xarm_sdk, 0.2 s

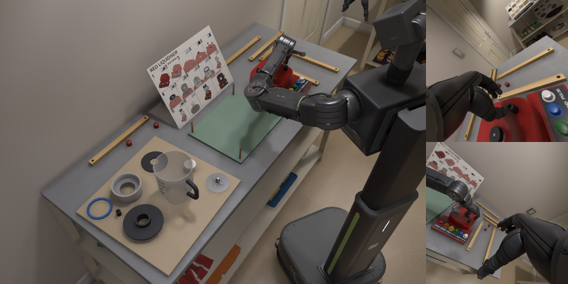R 450 -156 1285, 0 0 -100, 94 35 0, 81, tips 13 -10 103, 18 89 104, 3 90 105, -11 90 102, -24 88 86. L 625 3 1004, 14 -10 -99, -78 60 -17, 26, tips 13 -20 104, 20 -58 106, 5 -58 105, -9 -34 56, -18 -33 50. Base. Camera -583 882 2051, 62 -26 -74, -40 -92 -1
right.set_servo_cartesian([449.9, -155.8, 1285.2, -180.0, -0.1, 110.4])
right.set_gripper_position(850)
right.move_thumb(12.5, -10.4, 103.3)
right.move_index(17.7, 89.1, 104.2)
right.move_middle(3.3, 89.7, 105.3)
right.move_ring(-10.6, 90.0, 102.2)
right.move_little(-23.7, 87.9, 85.7)
left.set_servo_cartesian([625.4, 3.4, 1004.0, -170.3, 0.2, -127.5])
left.set_gripper_position(270)
left.move_thumb(12.6, -20.2, 104.2)
left.move_index(19.8, -58.2, 105.6)
left.move_middle(5.4, -58.5, 104.7)
left.move_ring(-8.5, -33.5, 55.8)
left.move_little(-18.1, -33.1, 49.7)
base.move(0.0, 0.0, 0.0)

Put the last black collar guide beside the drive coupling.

right.set_servo_cartesian([450.5, -157.3, 1284.8, -180.0, -0.1, 110.4])
right.move_thumb(12.5, -10.3, 103.3)
right.move_index(17.8, 89.0, 104.3)
right.move_ring(-10.6, 89.9, 102.2)
left.set_servo_cartesian([625.7, 2.2, 1003.7, -170.2, 0.2, -127.5])
left.set_gripper_position(268)
left.move_thumb(12.4, -20.1, 104.2)
left.move_index(19.8, -58.3, 105.6)
left.move_middle(5.4, -58.6, 104.7)
left.move_ring(-8.6, -33.4, 55.8)
left.move_little(-17.5, -33.3, 49.3)
base.move(-11.3, 15.2, -1.6)
